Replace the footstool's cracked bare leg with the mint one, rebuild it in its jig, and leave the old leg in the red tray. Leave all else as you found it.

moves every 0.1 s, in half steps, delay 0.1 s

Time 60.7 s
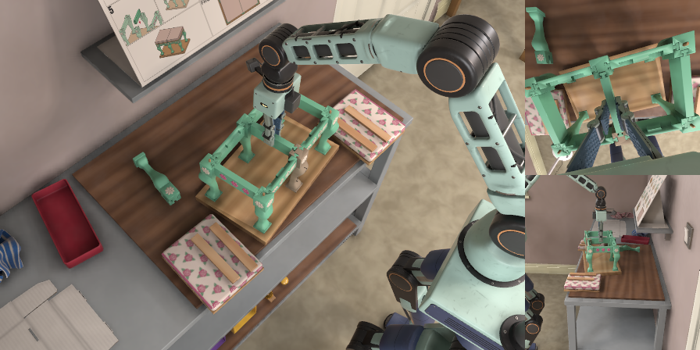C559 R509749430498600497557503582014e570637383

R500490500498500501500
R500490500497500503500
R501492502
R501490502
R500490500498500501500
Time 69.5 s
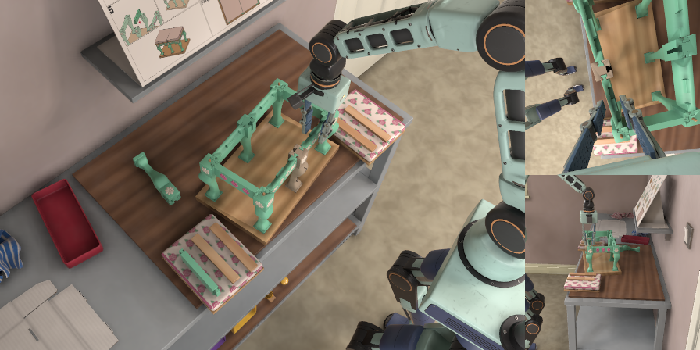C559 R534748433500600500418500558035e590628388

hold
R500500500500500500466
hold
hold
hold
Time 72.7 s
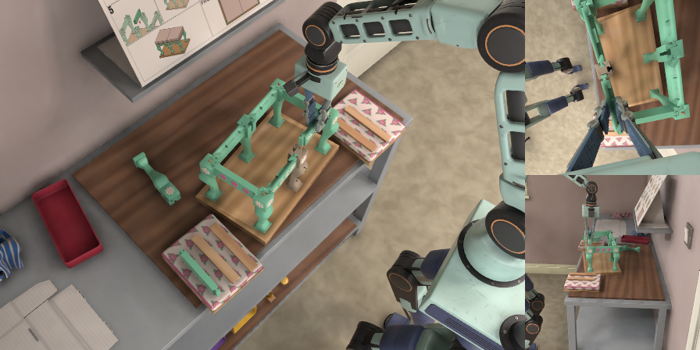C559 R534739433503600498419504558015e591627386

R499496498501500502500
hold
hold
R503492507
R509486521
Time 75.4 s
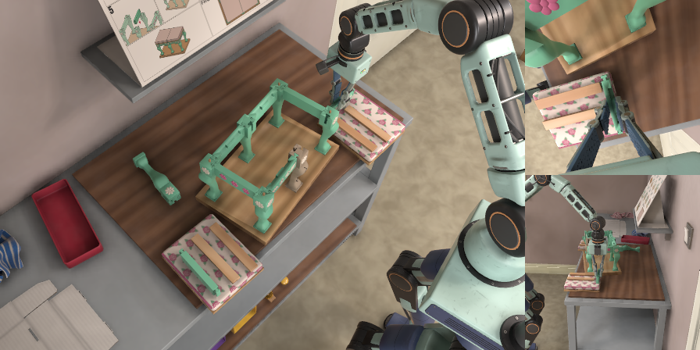C559 R556775479499600500430499571015e590652418

hold
hold
hold
R500494500
R500480500
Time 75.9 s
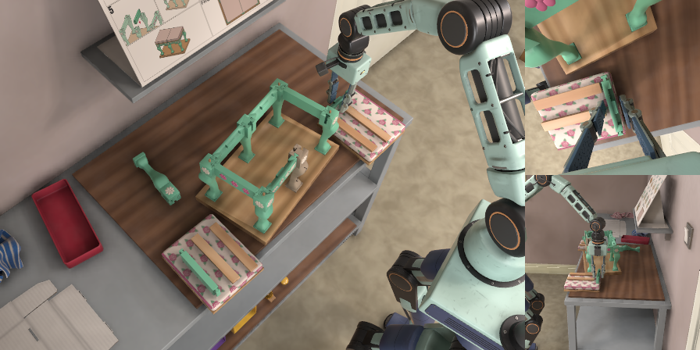C559 R556776479499600500430499571034e590652418

R500456500
R500422500
R499396498
R497386493499496498500
R490388485499494498500
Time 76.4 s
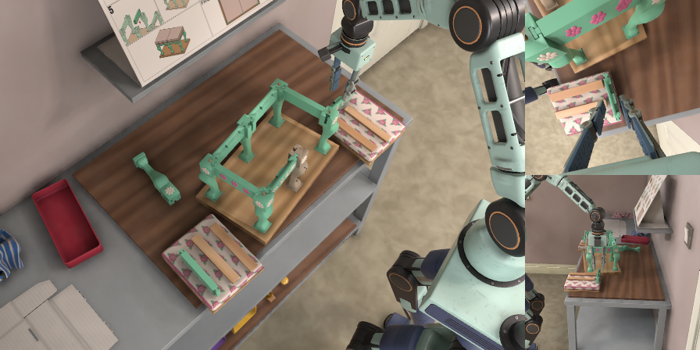C559 R556761479499600501430499571034e593645413

R478408464498494501500
R466432442498494501500
R456460420499492498500
R445480403499492498500
R437492391499494498500
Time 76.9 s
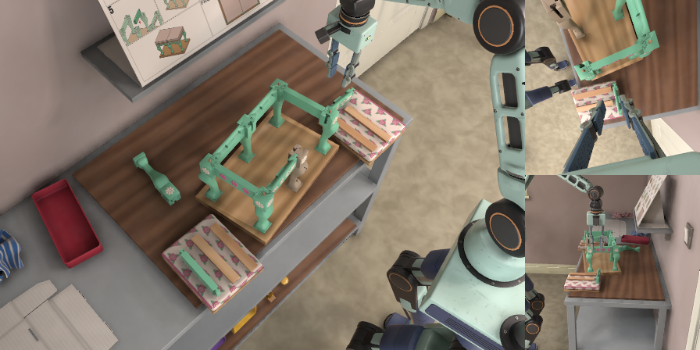C559 R549738466499600500426499567034e595633400

R435498385499494498500
R435500385500492500500
R437500384498492501500
R435500385498492501500
R434500384497494500500
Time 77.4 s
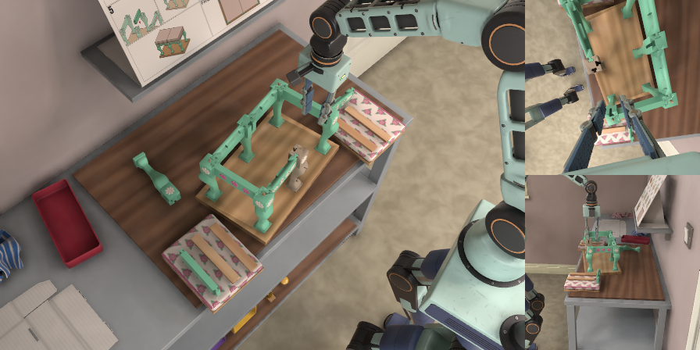C559 R532737436500600501421499562034e592626385

R436500387497496500500
R441502393497496500500
R454506419
R469512446
R484516471
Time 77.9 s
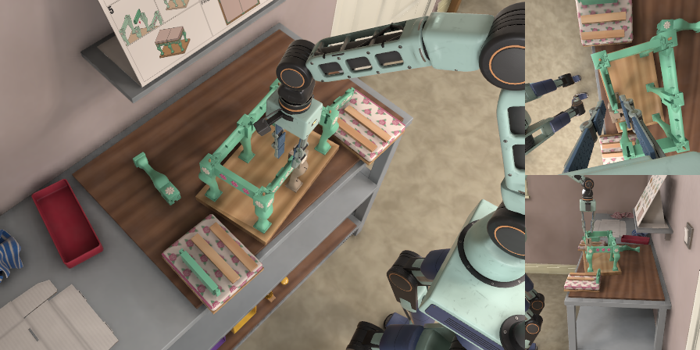C559 R516738407500600500419500558034e586625377

R494514489
R499510498
hold
hold
hold
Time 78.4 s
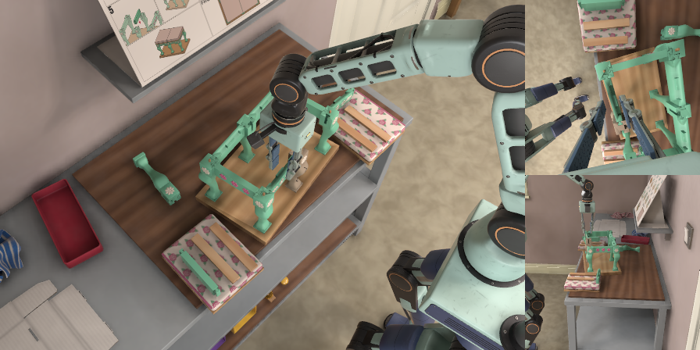C559 R514741403500600500419500558034e584626377

R500516503
R499534506500498500500
R498542504
R500536500
R502520499
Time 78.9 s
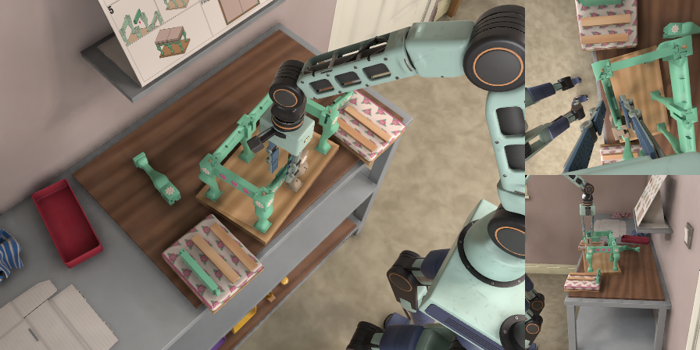C559 R513747404500600499418500558034e582628379

hold
hold
R500500500501500502467
hold
hold
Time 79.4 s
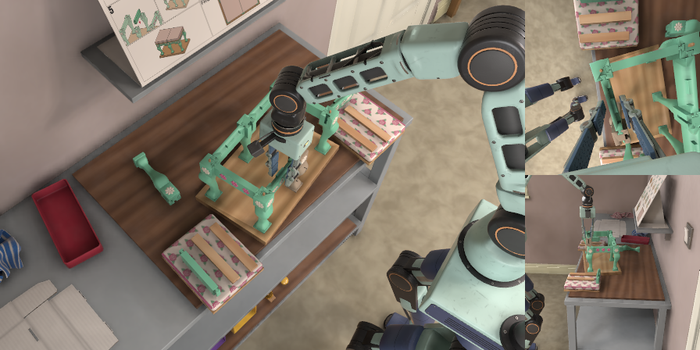C559 R513750404499600500418500558032e581629379

hold
hold
hold
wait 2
R500498500499500498500
R498498501497500497500
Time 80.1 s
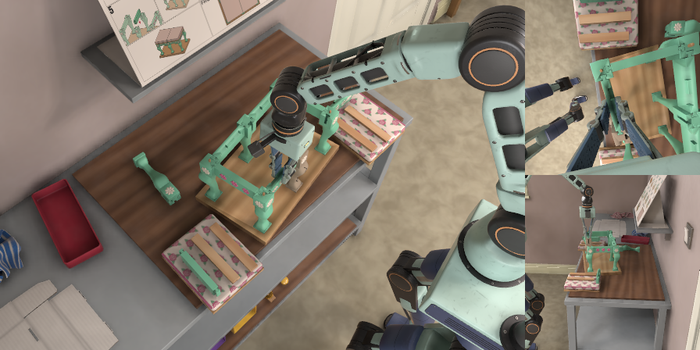C559 R513749404499600500418499558015e581629379

R498496501498500494500
hold
R500494500497500497500
R500492500
R498492501499500498500
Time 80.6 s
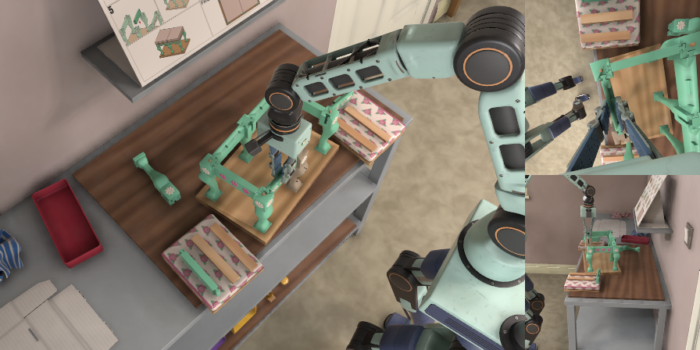C559 R513749404503600498418503558015e580630380

R500492500499500498500
R500492500497500497500
R498490501
R498490501499500498500
R500490500499500498500
